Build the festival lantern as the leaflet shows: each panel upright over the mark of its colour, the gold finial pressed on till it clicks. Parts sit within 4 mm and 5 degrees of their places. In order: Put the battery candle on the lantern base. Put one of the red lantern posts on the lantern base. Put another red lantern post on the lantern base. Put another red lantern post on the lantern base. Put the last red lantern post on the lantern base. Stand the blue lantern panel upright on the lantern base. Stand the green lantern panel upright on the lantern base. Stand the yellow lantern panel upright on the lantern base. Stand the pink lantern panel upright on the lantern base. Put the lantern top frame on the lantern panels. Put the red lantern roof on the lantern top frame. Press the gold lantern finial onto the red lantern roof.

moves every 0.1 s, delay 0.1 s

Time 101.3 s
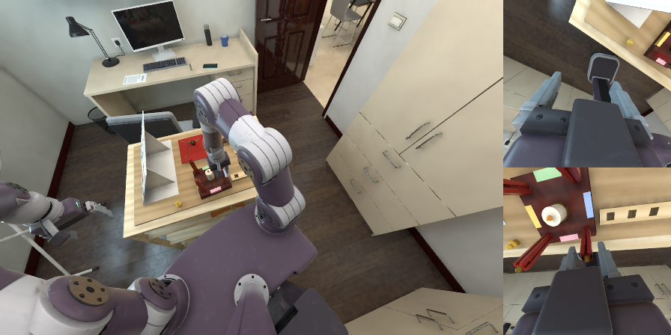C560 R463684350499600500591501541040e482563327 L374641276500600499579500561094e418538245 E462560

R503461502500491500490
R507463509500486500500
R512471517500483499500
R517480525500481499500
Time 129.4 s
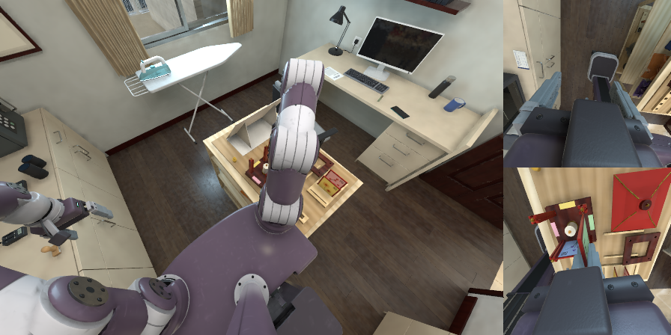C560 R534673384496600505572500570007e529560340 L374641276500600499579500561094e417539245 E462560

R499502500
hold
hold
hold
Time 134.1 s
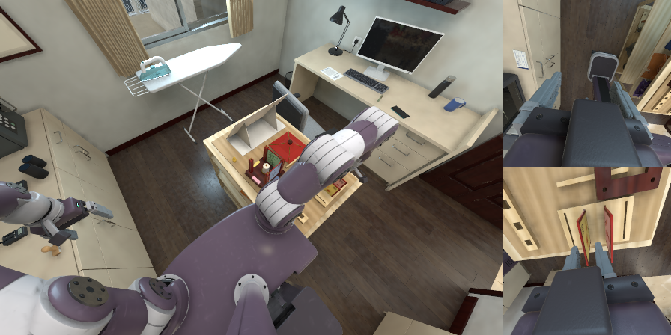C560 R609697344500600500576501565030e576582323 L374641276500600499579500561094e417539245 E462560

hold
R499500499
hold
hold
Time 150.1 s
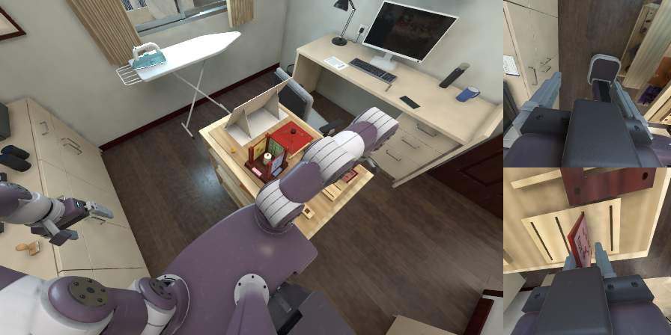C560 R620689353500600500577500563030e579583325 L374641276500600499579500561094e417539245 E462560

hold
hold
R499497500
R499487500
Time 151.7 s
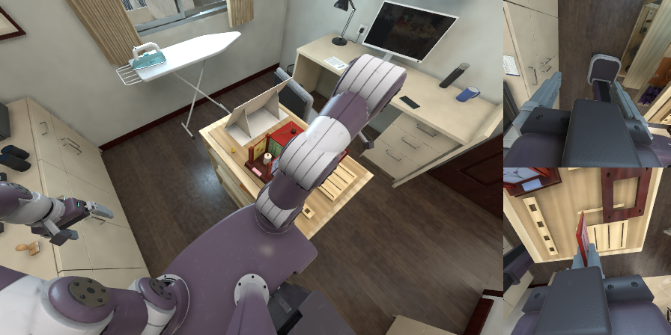C560 R584648356499600503575499566007e548546316 L374641276500600499579500561094e417539245 E462560

R444485503500498502500
R445485503
R445485502501499502500
R444485503
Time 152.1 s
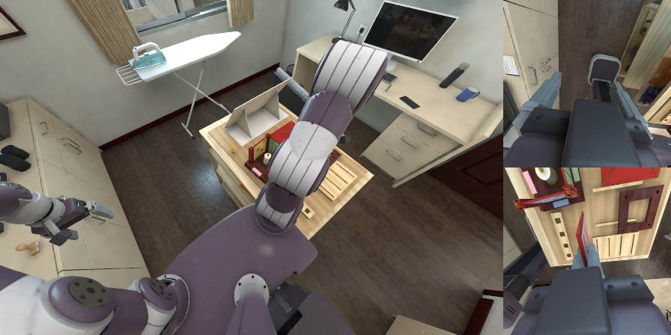C560 R560641358499600503574499567007e534539311 L374641276500600499579500561094e417539245 E462560

R445486503501499502500
R445486503
R446487503500499502500
R446489503501498502500
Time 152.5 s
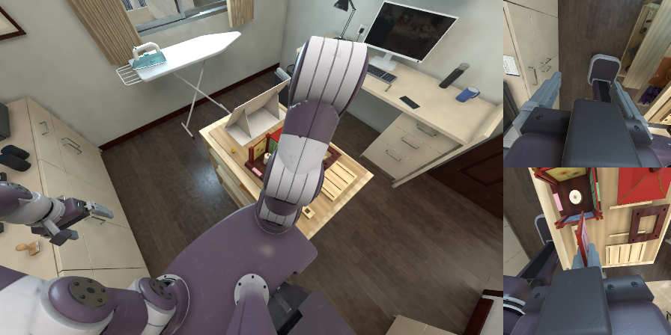C560 R537636360498600504573499568007e524536305 L374641276500600499579500561094e417539246 E462560

R445493503
R449501503
R457510502500499502500
R472516501
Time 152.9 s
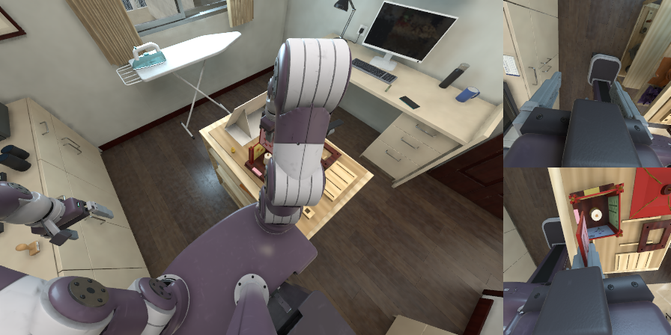C560 R515636362497600505572499569007e519536305 L374641276500600499579500561094e418539246 E462560

R487518501
R497514500
R500507499
R500503498
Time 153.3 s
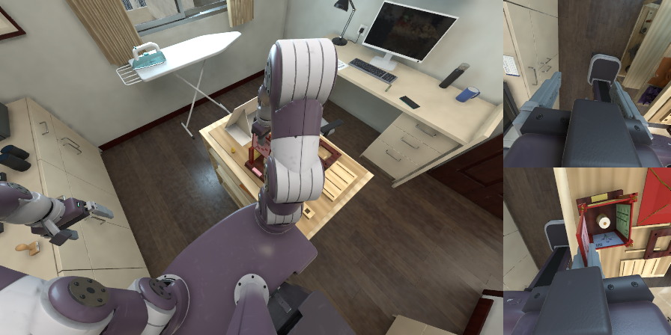C560 R512642362496600505572500570007e517537309 L374641276500600499579500561094e417539245 E462560

R500502498
R501502499
hold
hold
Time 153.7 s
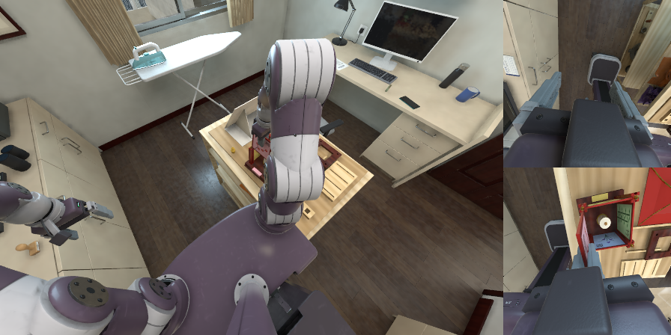C560 R512643362496600505572500570007e518538309 L374641276500600499579500561094e417539245 E462560

hold
R500499499
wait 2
R501501498
R502503498
R502503498501499500500
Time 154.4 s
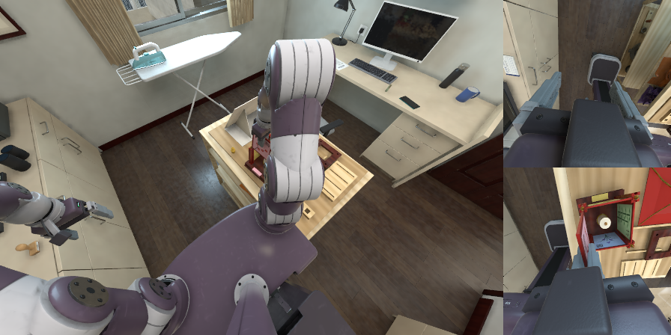C560 R512644362496600505572500570007e518538310 L374641276500600499579500561094e417539246 E462560

R501503499
R501503499500500500500
R501504498
R501503498
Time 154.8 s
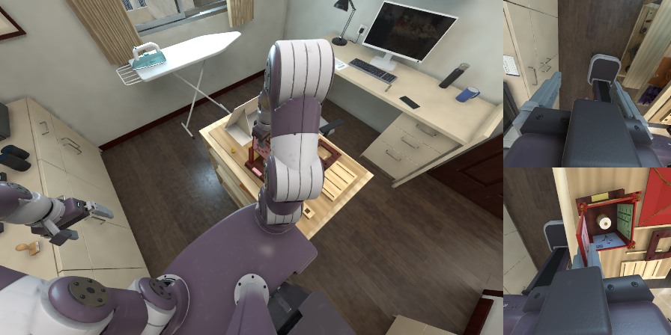C560 R512646362496600505571499570007e518539311 L374641276500600499579500561094e417539246 E462560

R501503499
R500503500
R500503500
hold
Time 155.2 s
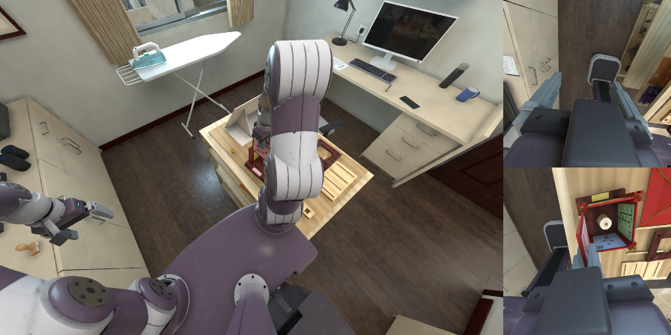C560 R512648362496600505571499570007e517539312 L374641276500600499579500561094e417539246 E462560

R500500499
hold
hold
R501506499500500499500
R500514500499500498500
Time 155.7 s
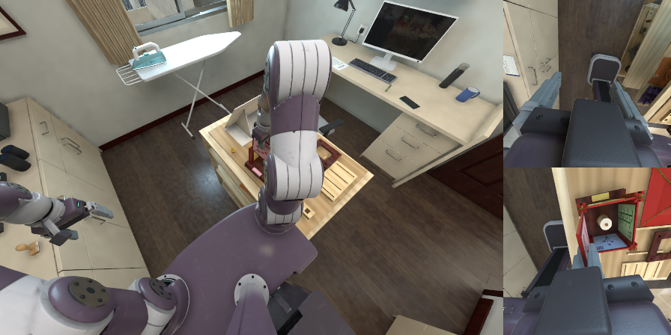C560 R512648362496600505571499570007e517540313 L374641276500600499579500561094e417539246 E462560

R499524501498500498500
R499532502497500498500
R499539501498500498500
R500541500
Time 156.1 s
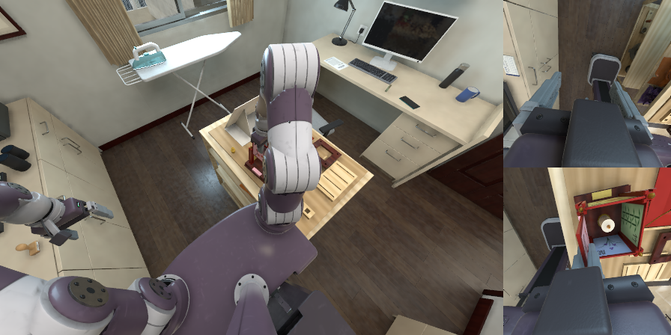C560 R512660363499600501571500570007e515547324 L374641276500600500579500561094e417539246 E462560

R500540499500500499500
R501535499
R501526499
R501517499
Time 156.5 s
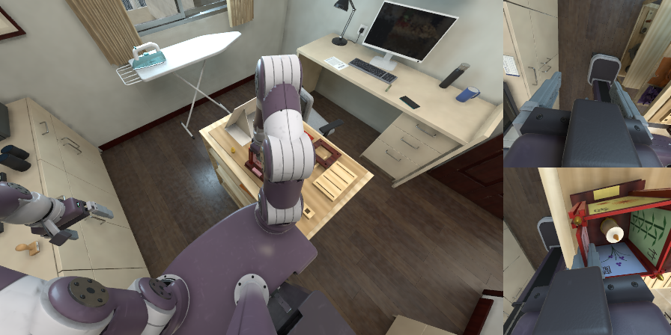C560 R511677363500600500571500570007e514557335 L374641276500600500579500561094e418539245 E462560

R501509499
R500503499501500500523
hold
hold
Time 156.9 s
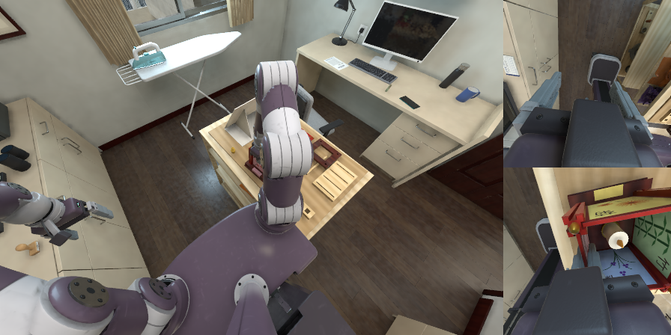C560 R511681363500600501571499570031e514559336 L374641276500600499579500561094e417539245 E462560

R501499499
R501497499
R501486499
R500473499
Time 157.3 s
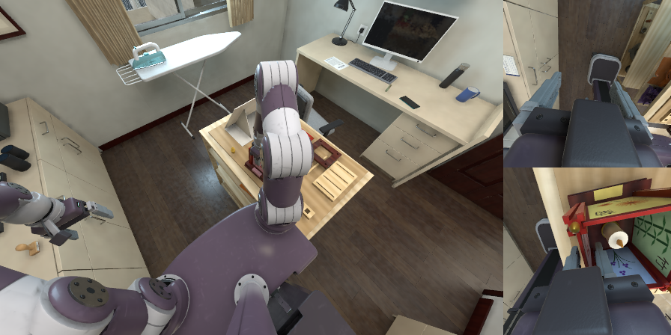C560 R512678363500600501571499570030e514557334 L374641276500600499579500561094e417539245 E462560

R501459499
R504451500499500501526
R517453504498501501500
R531463508498501501500
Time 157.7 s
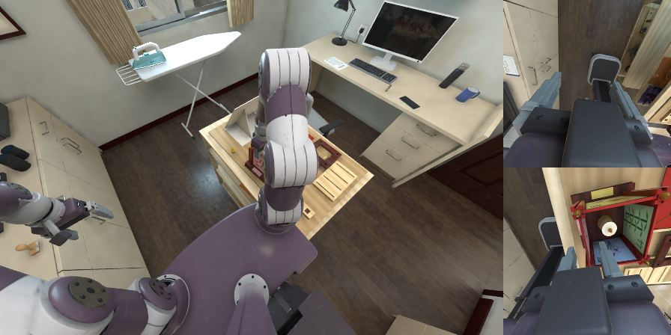C560 R515660364500600501572500570056e517546323 L374641276500600499579500561094e418539246 E462560

R544478511498501501500
R551493513498501501500
R553504513498502501500
R553510513
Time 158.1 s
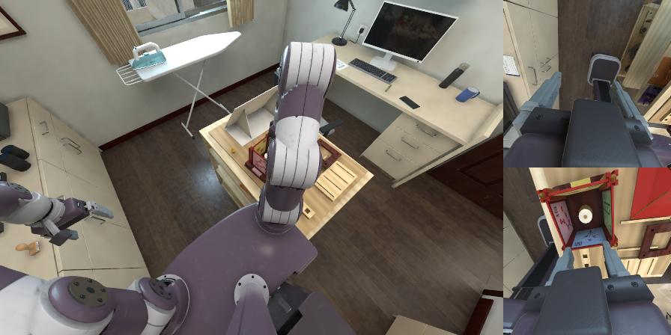C560 R535655369497600498573504568056e527546324 L374641276500600499579500561094e417539245 E462560

R553512512499501500500
R552512512499501501500
R553513512499501501500
R553514512499502500500
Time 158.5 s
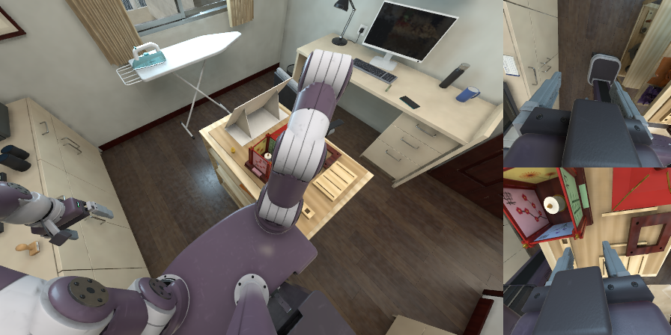C560 R557660374494600496574507567056e540554332 L374641276500600500579500561094e417539245 E462560

R553515513499502500500
R552517512
R550521512500501500500
R548526511499501500500
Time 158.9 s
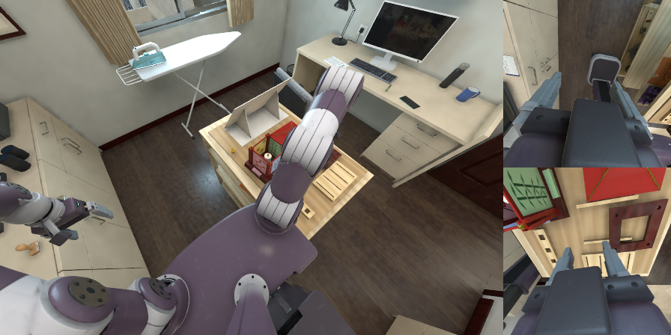C560 R579668379493600494575509565056e554567338 L374641276500600499579500561094e417539245 E462560

R542533509499501500500
R534540507500501500500
R523544505500502500500
R512545502500501500500
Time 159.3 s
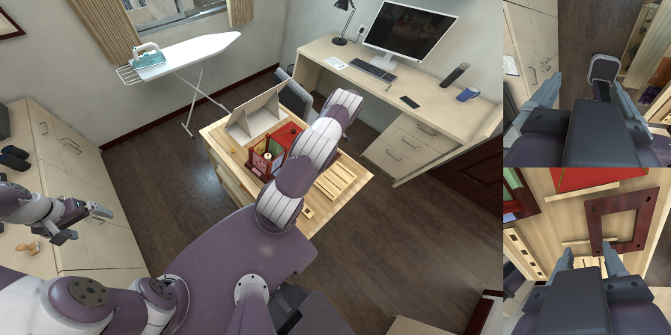C560 R594684383491599492576512564056e564587343 L374641276500600499579500561094e417539245 E462560

R505536500500501500500
R501525499
R500513499
R500505499
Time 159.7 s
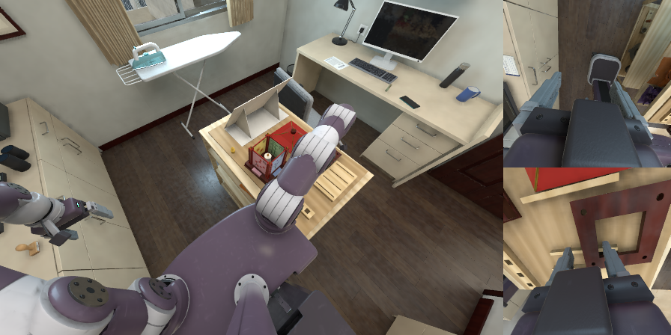C560 R595696383490599491576513563056e566597345 L374641276500600499579500561094e417539245 E462560

hold
R499500499
hold
hold
hold
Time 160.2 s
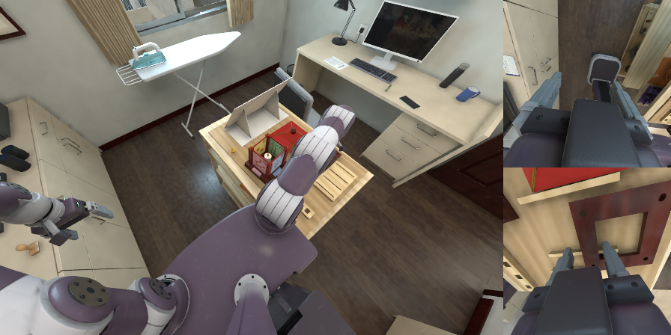C560 R595697383491599491577513563056e566597345 L374641276500600499579500561094e417539245 E462560

hold
R500510498
R499520497501500500500
R499521497
R500514498
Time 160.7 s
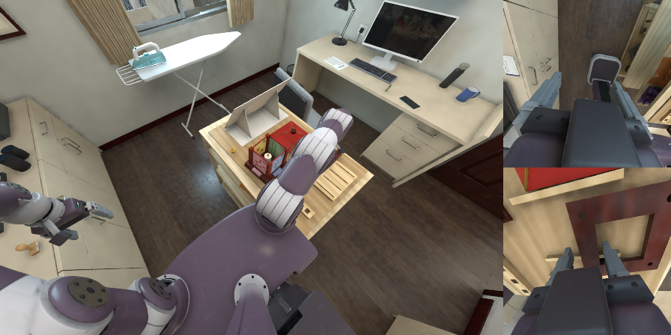C560 R595703383490599492576512563056e567602345 L374641276500600499579500561094e417539245 E462560

R500507499
hold
hold
R499499499500500500470
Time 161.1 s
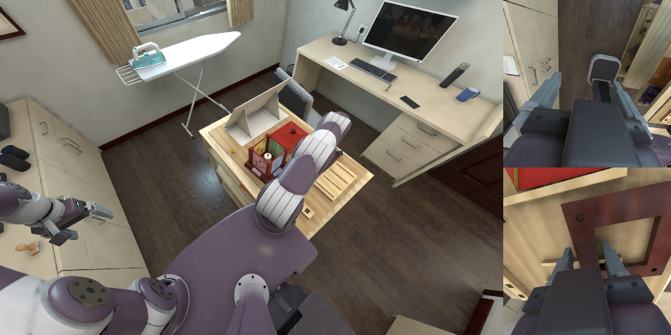C560 R595705383491599492577512563056e567604345 L374641276500600499579500561094e417539245 E462560

hold
R500499499
hold
R500496499
R500486499500503499500
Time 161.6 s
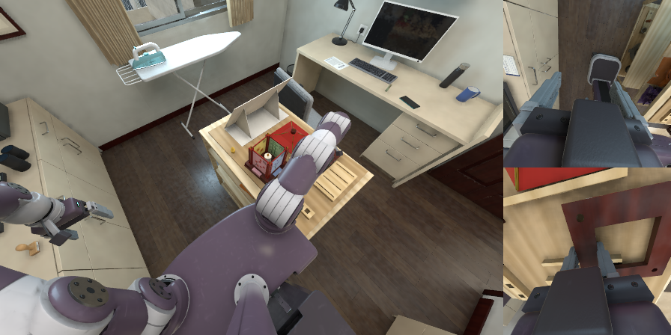C560 R595705383490599492576512563036e567604345 L374641276500600499579500561094e417539245 E462560

R500474499501507499500
R499460499501512499500
R498451499501516499500
R492448500500518499500
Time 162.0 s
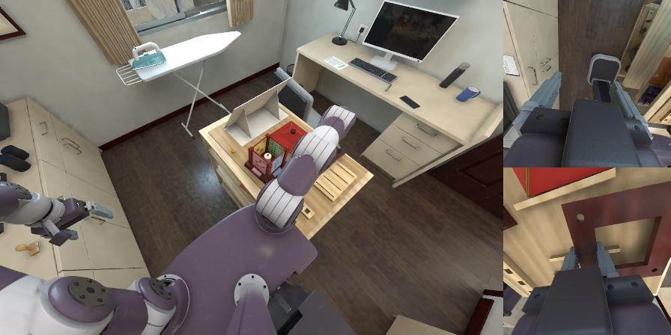C560 R594693383491599494584510552036e565590343 L374641276500600499579500561094e417539245 E462560

R484450499500519499500
R474456500500519499500
R466462500500519499500
R459468500500519499500
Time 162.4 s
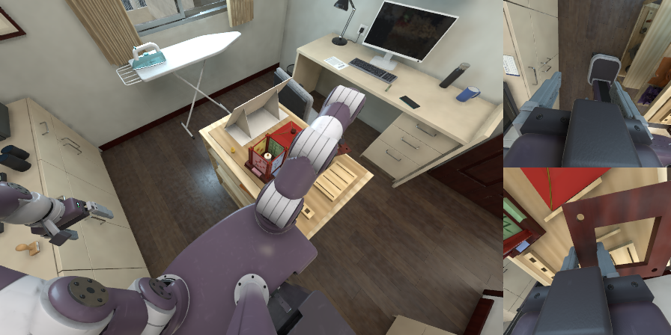C560 R587674383492600498596508527036e557572340 L374641276500600499579500561094e417539245 E462560

R455474499500518499500
R453479499500518499500
R451482499500519499500
R450485499500519499500
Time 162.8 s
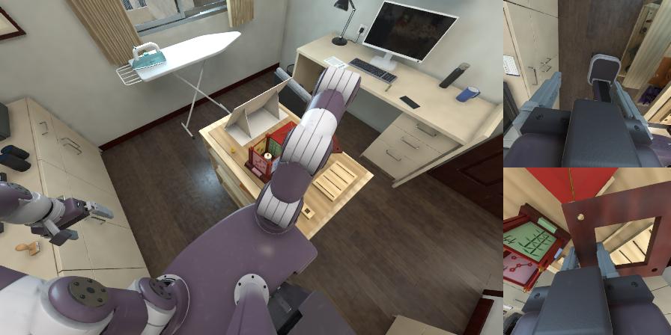C560 R567664384494600500600506499036e545560337 L374641276500600499579500561094e417539245 E462560

R451486500500518499500
R451486500499518499500
R450486499499518499500
R450486499500518499500
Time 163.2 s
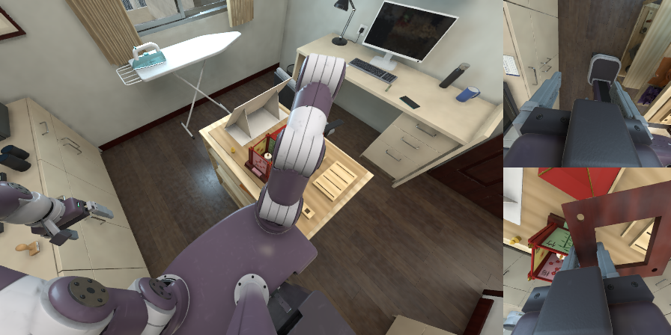C560 R546658384497600501596504471036e532553334 L374641276500600499579500561094e417539245 E462560

R451487499500518499500
R450490499499519499500
R450494499499519499500
R454503499499517499500
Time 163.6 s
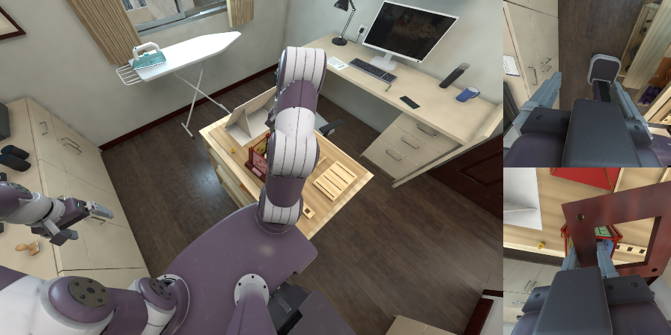C560 R525654385499600501584501445036e521550332 L374641276500600499579500561094e417539245 E462560

R462511499499515500500
R476516499500512500500
R490516499500507500500
R497510498500503500500
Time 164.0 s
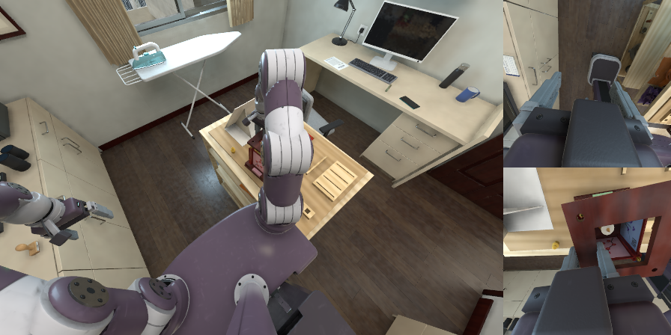C560 R512659385500600501571500430036e515554335 L374641276500600499579500561094e418539245 E462560

R500504499
hold
hold
hold
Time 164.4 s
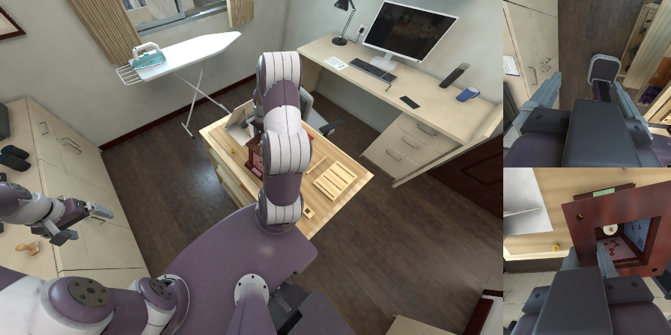C560 R511662385500600501570501429036e515554336 L374641276500600499579500561094e417539245 E462560

R500500499
R500502499
R500504498
R500505498
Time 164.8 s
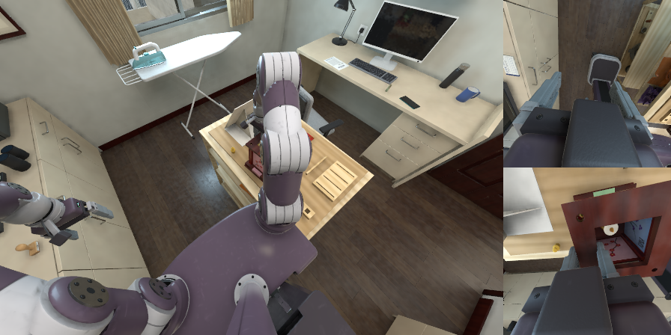C560 R511663385500600501570501429036e515555337 L374641276500600499579500561094e417539245 E462560

R501504499
R501504499
R500504499
R500504498
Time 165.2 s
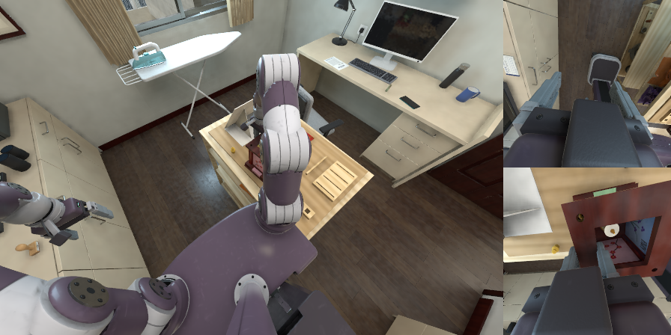C560 R511666385500600501570501429036e515557338 L374641276500600499579500561094e417539245 E462560

R500504498
hold
hold
R501499499
